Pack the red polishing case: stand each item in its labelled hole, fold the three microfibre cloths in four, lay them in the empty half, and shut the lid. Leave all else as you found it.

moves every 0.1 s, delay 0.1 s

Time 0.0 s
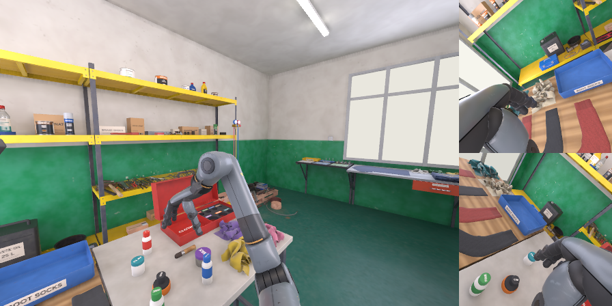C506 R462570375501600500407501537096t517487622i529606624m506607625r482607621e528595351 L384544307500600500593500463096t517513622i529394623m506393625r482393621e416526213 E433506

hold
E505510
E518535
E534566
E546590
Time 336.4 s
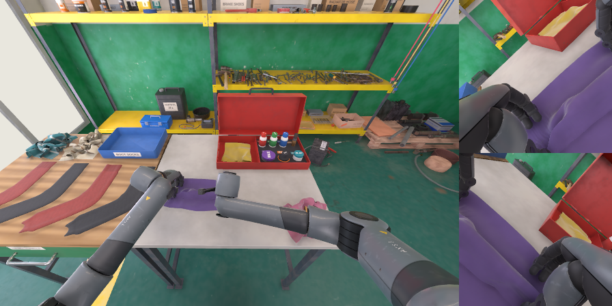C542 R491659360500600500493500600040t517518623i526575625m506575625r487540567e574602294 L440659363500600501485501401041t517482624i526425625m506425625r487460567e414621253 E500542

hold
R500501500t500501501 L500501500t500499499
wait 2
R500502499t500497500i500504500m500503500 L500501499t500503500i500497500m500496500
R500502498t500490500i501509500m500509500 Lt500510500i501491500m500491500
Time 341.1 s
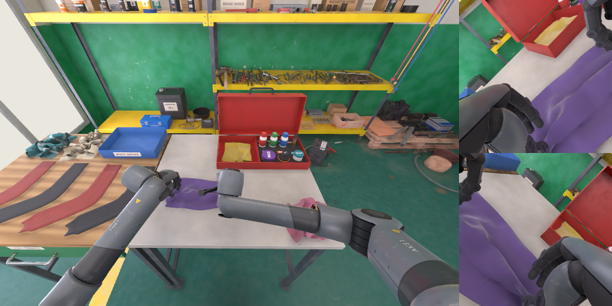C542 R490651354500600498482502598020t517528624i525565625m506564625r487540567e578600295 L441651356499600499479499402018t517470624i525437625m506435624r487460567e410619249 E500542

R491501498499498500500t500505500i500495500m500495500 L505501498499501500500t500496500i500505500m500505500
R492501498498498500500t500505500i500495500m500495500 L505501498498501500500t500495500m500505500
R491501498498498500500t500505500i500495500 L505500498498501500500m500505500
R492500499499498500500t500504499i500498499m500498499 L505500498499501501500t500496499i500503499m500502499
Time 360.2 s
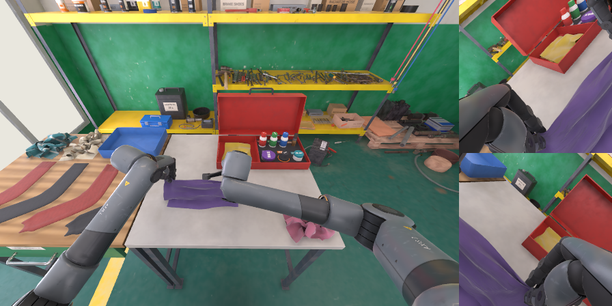C542 R496633356501600500483500599000t516535624i524552625m506551626r486543556e583595296 L441633358500600500473500404000t516463623i524449625m506451625r486458556e407616256 E500542

R500489491499496500500 L499490489500503501500
R500489491499496500500 L499490488500503501500
R500489491500495500500 L499489488500503500500
R500490491500495499500 L499490488499503500500
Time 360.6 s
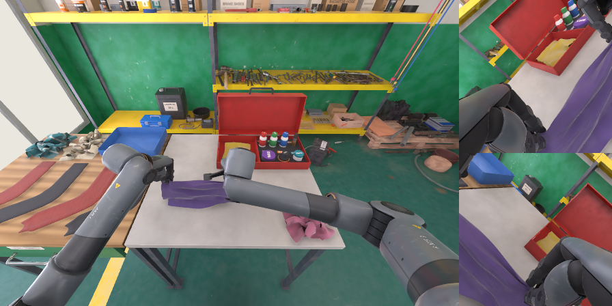C542 R496629353500600500478500597000t516535624i524552625m506551625r486543556e586593296 L440629353500600501469500405000t516463623i524449625m506451625r486458556e405615253 E500542

R500490491500495499500 L500490488499503500500
R500489491500496500500 L499490488500503500500
R501489491500496500500 L499490488500503500500
R501489491500495500500 L499490488500503500500
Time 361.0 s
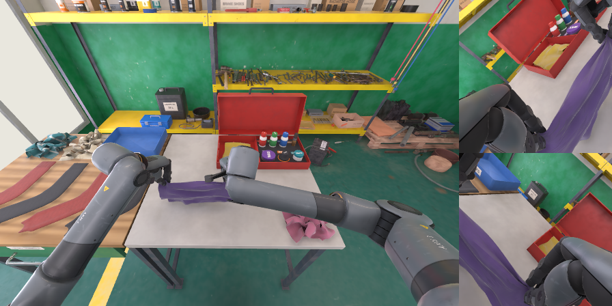C542 R496624349501600500471500596000t516535624i524552626m506551625r486543556e588592295 L440624348500600500465500406000t516463623i524449625m506451625r486458556e403615250 E500542

R500490491500495500500 L499490488499503500500
R500491491499496500500 L499491489499503500500
R501492493499497500500 L499492492
R501494496500498500500 L499494494500501500500
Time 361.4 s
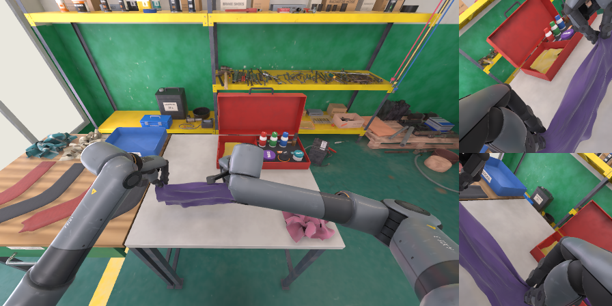C542 R496620345500600500465500594000t517535624i524552626m506550625r486543556e590591295 L441620343500600500462500408000t516463623i524449625m506451625r486458556e402614248 E500542

R501497498500498500500 L499497496500501500500
R500498499
hold
R500500500
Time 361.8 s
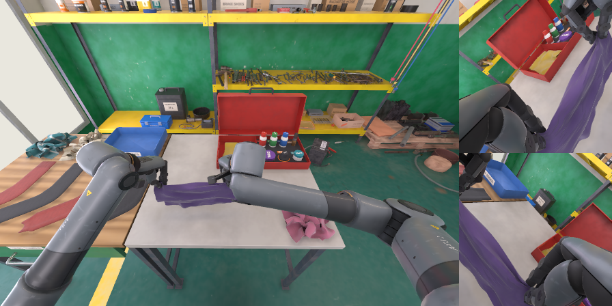C542 R496619344500600500464500593000t517535624i524553626m506550625r486543556e590590295 L441619342500600500461500408000t516463623i524449625m506451625r486458556e402614248 E500542

hold
hold
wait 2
R501502501 L499501501
R501504501 L499503502
